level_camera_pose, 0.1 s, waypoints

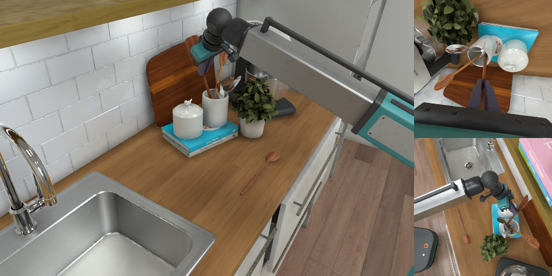R -3 412 1076, -16 76 63, -79 28 -55, 10. Camera 692, 1 55 84, 100 -3 0
R499603519484576563421528445010

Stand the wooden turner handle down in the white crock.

R499605519485577563421529446001
